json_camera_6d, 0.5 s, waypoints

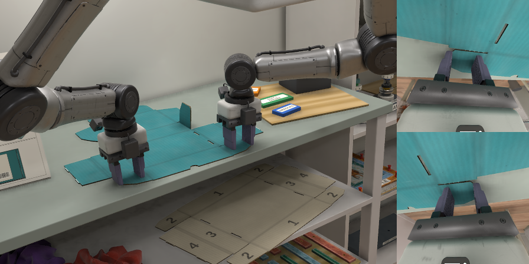R 98 21 1455, 1 93 36, 86 -20 47, 41. L -155 92 1323, 9 91 41, 85 -28 43, 41. Base. Camera 603, -5 -92 -39
{"right": {"position": [0.098, 0.021, 1.455], "rotation": [-0.505, -0.308, 0.806, 0.863, -0.196, 0.465], "gripper": 0.041}, "left": {"position": [-0.155, 0.092, 1.323], "rotation": [-0.510, -0.309, 0.803, 0.855, -0.283, 0.434], "gripper": 0.041}, "base": [0.000, 0.000, 0.000]}

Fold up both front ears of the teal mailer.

{"right": {"position": [0.079, -0.005, 1.433], "rotation": [-0.504, -0.309, 0.807, 0.862, -0.235, 0.448], "gripper": 0.039}, "left": {"position": [-0.138, 0.056, 1.320], "rotation": [-0.507, -0.309, 0.805, 0.860, -0.240, 0.450], "gripper": 0.040}, "base": [0.000, 0.000, 0.000]}
